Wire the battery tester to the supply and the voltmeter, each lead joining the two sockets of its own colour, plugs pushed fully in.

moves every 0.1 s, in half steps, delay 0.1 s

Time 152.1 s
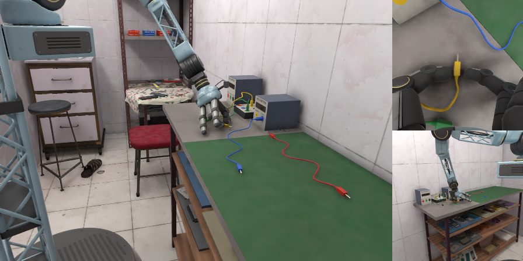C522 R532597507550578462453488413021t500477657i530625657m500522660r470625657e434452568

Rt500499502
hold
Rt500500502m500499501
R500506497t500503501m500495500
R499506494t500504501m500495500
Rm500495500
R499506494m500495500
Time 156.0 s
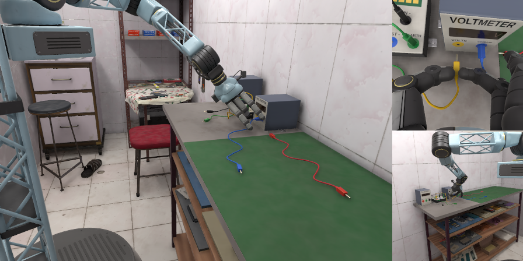C522 R552587512561579511525494403004t500483657i530594677m500511660r470595676e433476571

Rr500499500
Ri500501500r500501500
hold
R504500501
R512502501
R519502502
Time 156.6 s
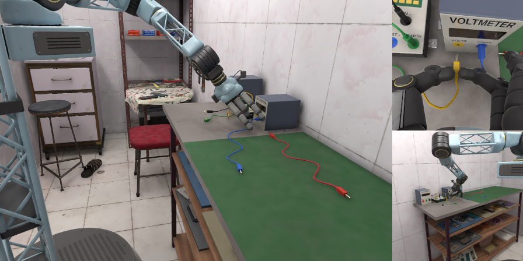C522 R552587512561579511525494403004t500483658i530594677m500511660r470594677e433477571

R524502501502500501500
R522500501
R518500503
R510500503
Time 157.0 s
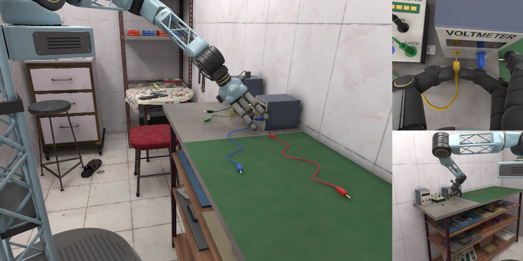C522 R557587513560579512525495403004t500483658i530594677m500511660r470594677e437476569

R506500502
R504500501
Rt500508496i500501499m500487492r500501499
Rt500509495m500485491
